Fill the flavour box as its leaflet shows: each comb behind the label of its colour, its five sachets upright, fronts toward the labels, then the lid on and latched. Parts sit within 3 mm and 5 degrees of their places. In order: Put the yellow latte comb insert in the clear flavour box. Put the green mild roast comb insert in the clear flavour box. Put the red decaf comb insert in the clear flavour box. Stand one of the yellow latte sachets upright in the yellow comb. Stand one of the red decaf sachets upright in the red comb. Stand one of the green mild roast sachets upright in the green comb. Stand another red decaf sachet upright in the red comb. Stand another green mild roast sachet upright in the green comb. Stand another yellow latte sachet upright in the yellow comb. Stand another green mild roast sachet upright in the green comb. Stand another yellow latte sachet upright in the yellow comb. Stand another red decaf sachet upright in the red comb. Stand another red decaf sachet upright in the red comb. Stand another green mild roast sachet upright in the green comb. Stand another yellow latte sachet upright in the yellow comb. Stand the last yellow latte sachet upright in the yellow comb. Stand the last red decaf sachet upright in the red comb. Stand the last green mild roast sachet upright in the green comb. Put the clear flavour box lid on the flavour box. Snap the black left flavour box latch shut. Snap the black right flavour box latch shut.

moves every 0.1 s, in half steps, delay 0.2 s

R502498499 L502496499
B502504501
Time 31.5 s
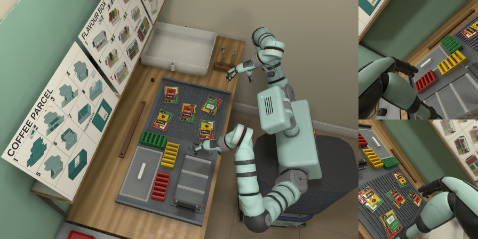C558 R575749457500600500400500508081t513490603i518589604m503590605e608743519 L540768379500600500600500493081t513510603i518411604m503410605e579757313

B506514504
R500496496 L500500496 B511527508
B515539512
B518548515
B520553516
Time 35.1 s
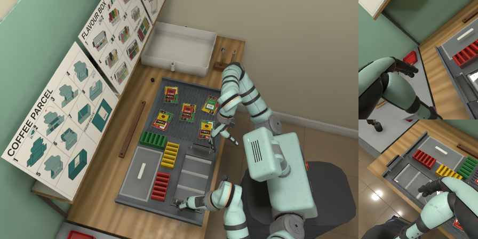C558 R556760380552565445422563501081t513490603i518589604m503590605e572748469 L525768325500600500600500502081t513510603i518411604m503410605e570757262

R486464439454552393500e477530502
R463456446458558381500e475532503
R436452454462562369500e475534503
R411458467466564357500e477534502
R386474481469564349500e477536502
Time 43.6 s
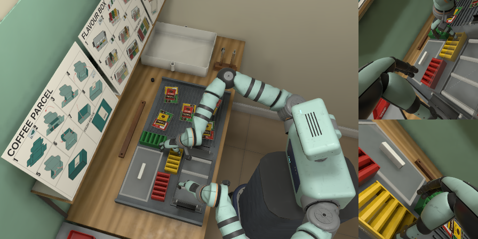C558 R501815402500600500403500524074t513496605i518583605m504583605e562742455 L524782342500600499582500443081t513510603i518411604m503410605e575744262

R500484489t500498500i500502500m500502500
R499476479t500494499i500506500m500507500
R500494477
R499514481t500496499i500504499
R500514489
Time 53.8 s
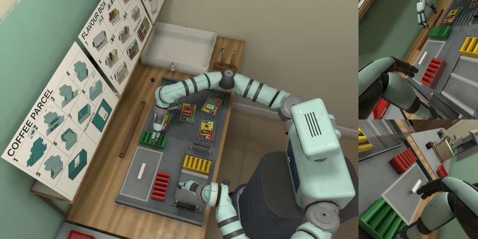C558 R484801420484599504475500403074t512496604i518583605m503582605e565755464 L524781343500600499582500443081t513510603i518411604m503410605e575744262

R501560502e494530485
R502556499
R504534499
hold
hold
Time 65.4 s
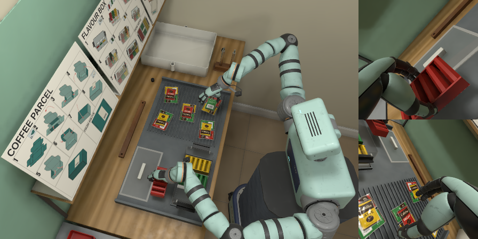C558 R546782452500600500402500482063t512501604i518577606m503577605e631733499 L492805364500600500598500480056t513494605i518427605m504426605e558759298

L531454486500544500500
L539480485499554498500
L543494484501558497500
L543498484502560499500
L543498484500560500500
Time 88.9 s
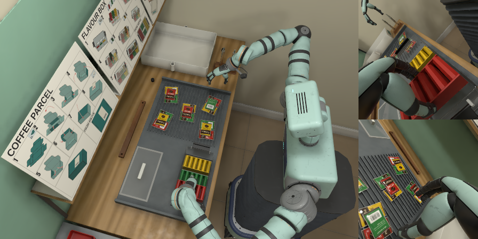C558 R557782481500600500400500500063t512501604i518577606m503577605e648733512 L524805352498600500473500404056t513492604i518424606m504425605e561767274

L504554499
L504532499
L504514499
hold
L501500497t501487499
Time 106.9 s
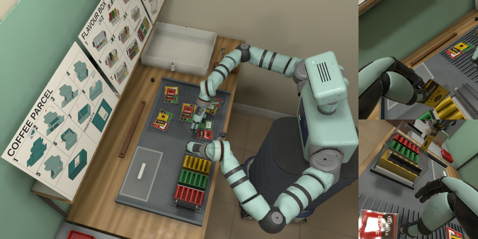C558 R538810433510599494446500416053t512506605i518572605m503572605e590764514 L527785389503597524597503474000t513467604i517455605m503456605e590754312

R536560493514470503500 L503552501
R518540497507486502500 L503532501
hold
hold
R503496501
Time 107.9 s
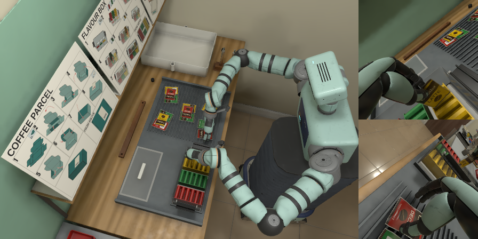C558 R548823431503599511475511404053t512506605i518572605m503572605e590770511 L527799388504597523595503469000t513467604i517455605m503456605e591761311

R505512507 L502508499498500501500
R504508511 L502500499494500502500
R505504507
hold
L502498499
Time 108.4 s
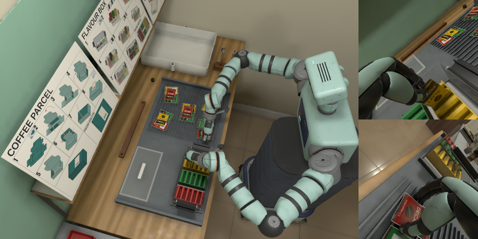C558 R548827433503599511475511404053t512506605i518572605m503572605e590772511 L527802388504598522594504465000t513467604i517455605m503456605e592763310

Rm501499500
hold
hold
hold
hold
hold
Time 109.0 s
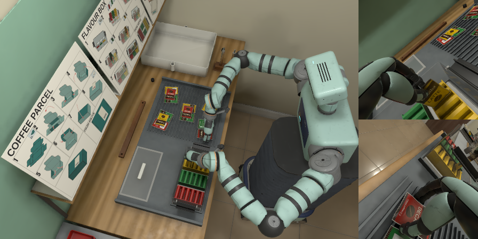C558 R548828433503599511475511404053t512506605i518572605m503572605e591773511 L527802388504598522594504465000t513467604i517455605m503456605e592763310

R503498497t500505500i500494500m500494500 L502496499498500501500
R502498495t500511500i500489500m500489500 L502498499496500500500
R502498493t500503500i500498500m500499500 L503502501
R502498493503500501500t501508499i500496499m500498499 L504506505496500501500
R502498493504500500500t501514498i500492499m501496499 L505506509493500503500
R502496493504500499500t501518497i500488498m501494499 L504506511489500504500
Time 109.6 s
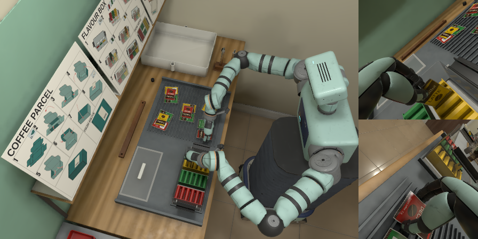C558 R548828431503599511475511404040t512512605i518564605m503566605e590773510 L527803388504598520594503465000t513467604i517455605m503456605e592763311

R500496494504500499500m501495500 L505512513484500504500
R500498494504498499500t500506499i500495500m500495500 L506520515484500504500
Rt500498501i500500501 L506522515487500505500
R504496499503500501500t500497501i500500501m500497500 L506522511489500504500i501504499
Ri500501500m500499500 L505512507493500503500
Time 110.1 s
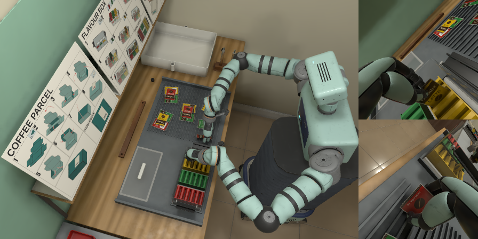C558 R547828430504599515476516404017t513528602i518555604m503559604e588772507 L527808390500600508594502465000t513467604i517455605m503456605e588764316

R503496501500500500500t500496501i500503501m500501501
hold
Rt500493501i500505501m500502501
hold
Rm501502500
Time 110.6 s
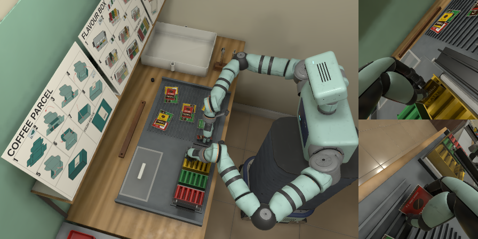C558 R548828430504599516475516404022t513523604i518557605m503559605e588771507 L527811391499600503594502465000t513467604i518455605m503456605e587765317

L503498501
Rm501502500
hold
Rt500502500i500498500m500499500 Li499503499m500502499
R504496500494500502500t500505500i500494500m500496500 Lt500497499i500501500m500501500
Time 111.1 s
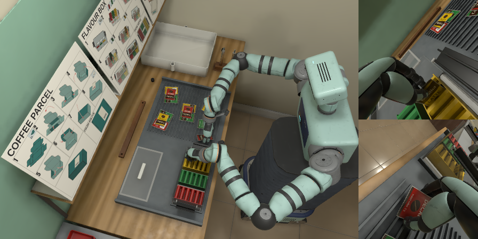C558 R547828430504599516475516404030t513518604i518561605m504560605e588771507 L527811391499600503594502465000t513467604i518455605m503456605e587765317

R503494501491500504500 L502498499499500498500t500501500i500499500m500499500
R503492503486500503500t500504500i500494500m500495500 Lm500499500
R503494503486500503500t500504500i500494500m500495500 Lt500502500i500498500m500498500
R503494503486500503500i500494500m500495500 Lt500502500i500498500m500497500
R503494503486500503500t500503500i500494500m500495500 Lt500503500i500497500
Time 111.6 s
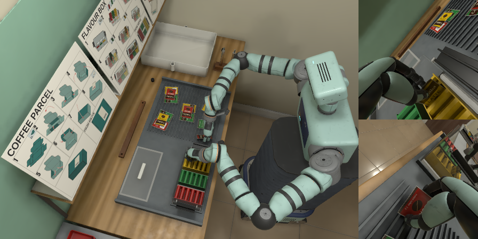C558 R548827430502600509475510404021t513522604i518555606m504557605e590773510 L527811391500600503594501465001t513468604i518454605m503455605e587765317

Rt500504500i500494500m500495500 L503488501t500502500m500496500
R503496501496500501500i500494500m500495500 L503474501i500498500
R502496499t499504500i500493499m500495500 L502460499
Rt499504500m500495500 L503448501
Rt500504500m500495500 L502442499i499499500
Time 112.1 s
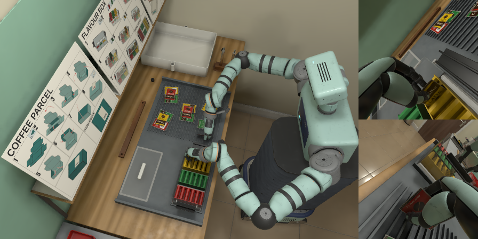C558 R548826430500600500475500403007t513527604i518546606m503549605e592776513 L527808391500600503594501465008t512471604i518451605m503450605e587763317

Rt500502500i500499500m500497500 L502440499
Rt501506498i500497499m500499499 L503458501
Rt501512496i499492497m500498498 L503482501
Rt502516494i499489495m500497497
hold
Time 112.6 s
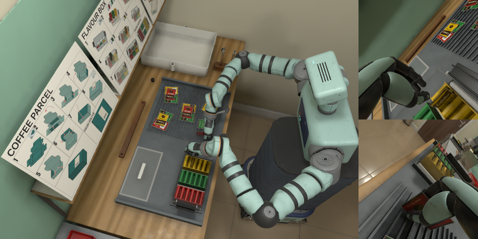C558 R548826430500600500475500403001t513530604i518543605m503545605e592776513 L528795391499600503594502465009t512471604i517450605m503450605e587757317

R503494501i498488495m500495498 L501496502500498500500t500502500i500498500m500498500
R501462497507500508500i498489495 L498478507503488490500t500507500i500494500m500493500
R497424493516502515500e479436491 L497454514506474481500
R493416488528504528500t502515494 L494442519506466476500
R489426483539506541500 L495440521505464474500
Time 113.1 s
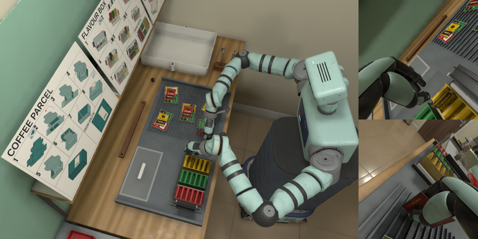C558 R547823429497600502475501403000t512531604i518541605m503544605e592773513 L527794392503600504595499468012t512473604i517448605m503448605e586755318

R488436479545506547500 L495440521507464474500
R487440477545506547500 L494440519507464474500
R485442478545506547500t505516494m501494497 L494440517505464474500
R486444480546508549500 L494440519505464474500
R486444480548508548500 L496440518505464474500
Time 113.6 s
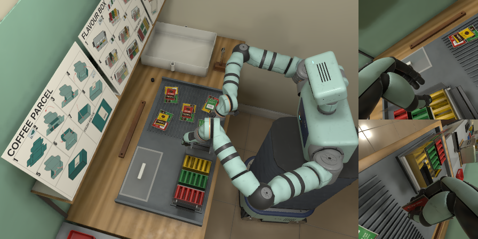C558 R543804426464586536465524409000t511531604i522539604m503545605e584753502 L526778398524596515597476500022t512478604i517444605m503443605e580743330

R484446480548506548500i495490495 L496442518505466474500
R484446480548506548500 L496444518508466476500
R485448482546506549500 L500446522508466476500
R483448483546506549500t506516494i501491496m500496498 L507470525506472481500
R484450485545508547500 L516502526502482489500
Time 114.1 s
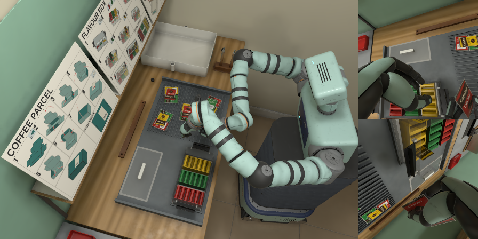C558 R537788422438539568445540427000t512531604i516541605m503544605e582739479 L524763403540586532583452529022t512478604i517444605m503443605e579731344

R489466489531506531500 L515512518500492494500
R499484496513502512500t502515494i500488495m501498499
R503496501
hold
hold
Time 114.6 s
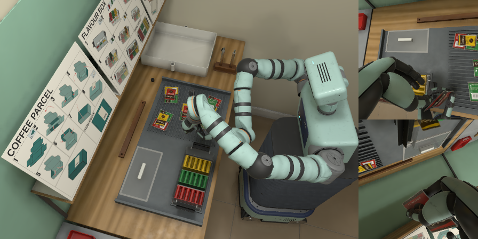C558 R533777419436496577428540443000t515532604i517542605m503543604e583736463 L526761408544581540571442539022t512478604i517444605m503443605e579728350

hold
Rt500514495 L515490505492496514500
L525484510483492528500
L530480512478490532500
L528480513481490529500
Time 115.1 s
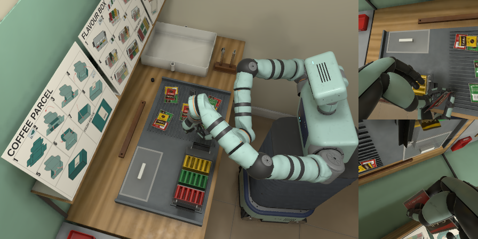C558 R533777418436496577429540443000t515532604i516542605m504543604e583736463 L527760408540583538573446541022t512478604i517444605m503443605e579727349

L518488508487494518500
hold
hold
Rt499514494m500498499
Lt500497500i500503500m501503500
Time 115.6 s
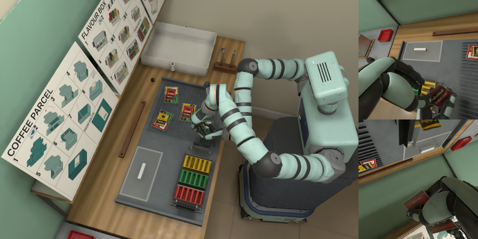C558 R533777419436496577428540443000t514532604i516542605m504543604e583736463 L531758410519594528579468552022t512478604i517444605m503443605e582721348

L505504502502500499500t500495500i500505500m501505500
L506514504503498497500
L507524508t500496500i500505500m500505500
L509528512t500496500i500505500m500505500
L507520508i500505500m500505500
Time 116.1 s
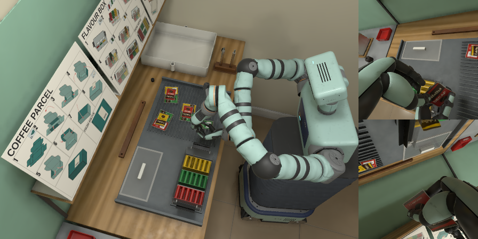C558 R533777419436496577429540443000t513532604i516542605m504543605e583736463 L532760410521593529578466552015t512474604i517448605m504447605e582722347

L507510506t500496500i500505500m500505500
L505504502t500496500i500506500m500505500
Lt500496500i500506500m500505500
Lt500496500i500500499m500505499
Rt499513495i500486494 Lt500499499i500504498m500501499
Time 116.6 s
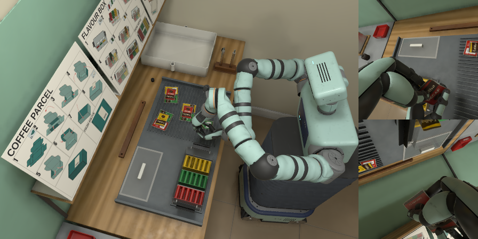C558 R533777419436496577429540443000t513532604i516542605m504543604e583736463 L533765412521593530578466553003t513469604i518454606m504454606e581724347

Lt501494498i500505498m500501499
Lt501492497i500507498m500502499
Rt499511496i498491496m500499500 L503496503m500502499
R503496501t500505499i498498499m500501500 Li499508498
Rt500501499i499502500 L503494501
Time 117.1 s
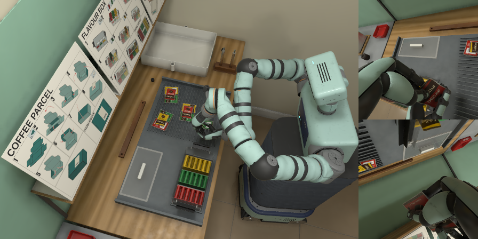C558 R533777419436496577429540443000t513531604i520540605m504542604e583736463 L533765412521593530578466553000t513468604i518455606m504456605e581724347

R503494501t500500499i499502501m500502500 L503494501m500502499
Rt500499499i500502500m500503500
R503494503t500498500i500503500m500503500 L503494501
Rt500494500i499507500m500507500 L503492501
R503500503t500488501i499515500m500512501 L502486499
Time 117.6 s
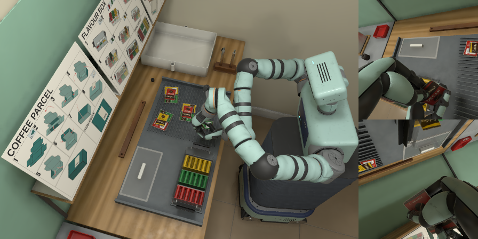C558 R533777419436496577429540443002t513529604i519544606m504544604e583736463 L533765412521593530578466553000t513468604i518457606m504456605e581724347

R507508508t500484501i499517500m500517501 L500476496
R517524517493498492500t500482501i500520500m500518501 L494452489
R524538525484498480500t500483500i500518500m500517500 L490434480501504502500
R525540533473498467500t500489500m499512500 L486456452498516507500
R522538537463498458500t500496500 L481492422499530513500
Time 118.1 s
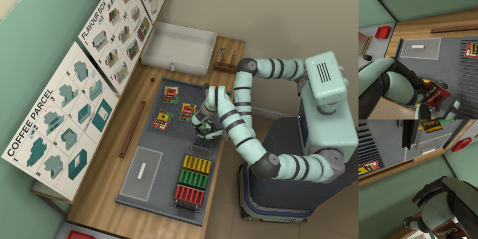C558 R535781421435501576431541440040t512512605i518564606m504564605e582737468 L531757410521593530578466552000t513468604i518457606m504456605e583720347

R518536538459498453500 L478520401500538517500
R515536539458498452500m500501500 L476538391499544520500
R515536539456496452500 L478546389500546522500
R515536541456496452500 L479548393500546522500
R516538543456496452500 L480554396498546522500
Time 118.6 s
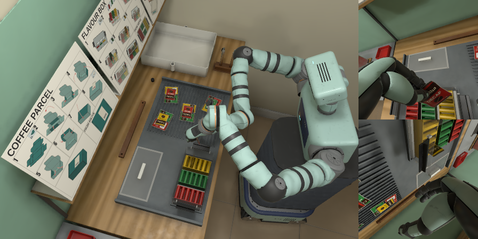C558 R540793430442547567448542426056t512505605i518573606m503573605e582741488 L525759389517596524593477528000t513468604i518457606m504456605e586729327

R514538544456496452500 L481562398498546522500
R512540544458498452500 L483572404499546520500
R512540543458498452500 L486578416498542518500
R511542541459496453500 L490578444499530513500
R510548539460496457500 L497576474499516509500
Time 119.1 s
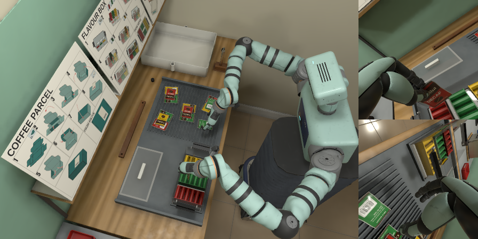C558 R545805440472588538467528410056t512505605i518573606m503573605e589751512 L519776360506598518599497485000t513468604i518457606m504455605e598747305

R507556529472498470500 L501572491
R506558515485500484500 L502566499
R505536507 L503538501
R503510501 L504510500
R503498501500500500500 L504498500
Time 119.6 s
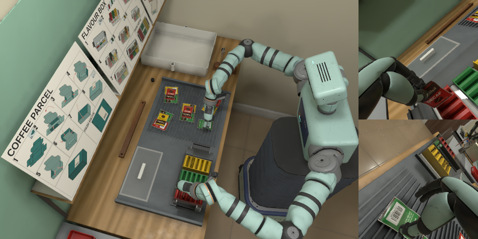C558 R548820447502599510475510404056t512505605i518573606m503573605e596765522 L517797352502599517596503471000t513468604i518457606m504455605e603757300

hold
hold
hold
hold
L501496502
hold
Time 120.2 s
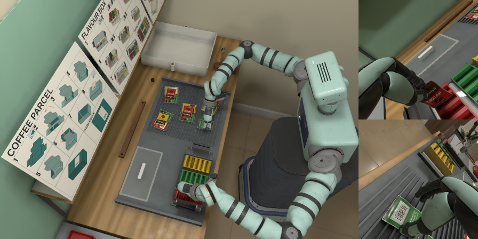C558 R548822447502599510475510404056t512505605i518573606m503573605e596766522 L517799351502599517596503471000t513468604i518457606m504455605e603758300

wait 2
R502508499 L502498499509486501500
R501518497 L503500497516474503500
R502520499 L503504497511482502500
R503516503 L504506499505494502500
R503512507498500501500 L503510501
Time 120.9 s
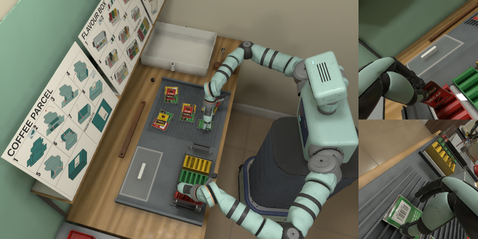C558 R548824446502599510475510404056t512505605i518573606m503573605e596768521 L517799351499597523598505481000t513468604i518457606m504455605e604758299

R504510509 L503512501
R505504507 L503508501496500501500
L502502499494500502500
hold
R503498501
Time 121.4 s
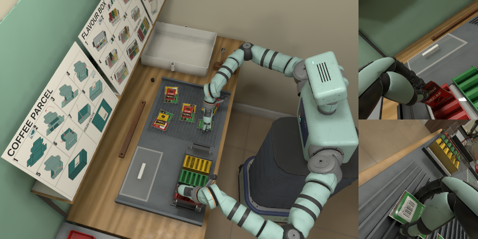C558 R548828448502600509475509404056t512505605i518573606m503574605e597770522 L517802351497597524598507483000t513468604i518457606m504455605e605759298

hold
hold
R502496499502500499500t501503500i500498500m500498500 L502496499497498499500
R500496496t501510500i500494500m500496500 L501498497496498500500
R500498494502500499500t501516498i499489499m500494499 L503502501494500502500t502491497i499505498
R500498494t501516498i499489499m500493499 L504506505494500502500
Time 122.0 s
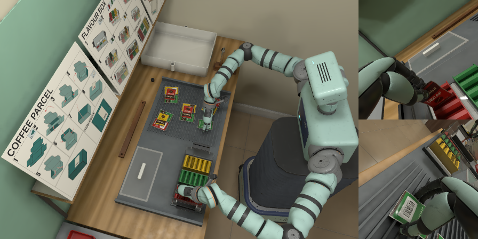C558 R548828447502599510475510404054t513506605i518573606m503573605e596770522 L517803351497598522598506484000t513468604i518457606m504455605e605759298

R502498495502500499500t501514498i500489499m500492499 L505506507493500503500
R500498496504500500500t500510498i500491499m501491499 L506508511488500502500
R500498494504500500500t500505499i500494499m501493500 L505514513486500503500
R500496494504500499500t499499500i500498500m500495500 L506520515484500504500
R500496496504500499500t500498501i500499500 L506522515484500504500
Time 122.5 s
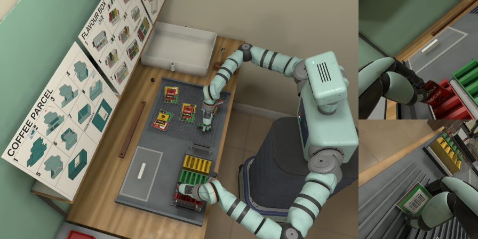C558 R547828446503599513475513404021t514526602i518557604m504561604e594769519 L517806352495599512598508483000t513468604i518457606m504455605e603760299

R502498495i500501500 L504520511489500504500
R501498497502500499500t500498501i500502501m500500501 L504512509493500503500
R502496499
hold
hold
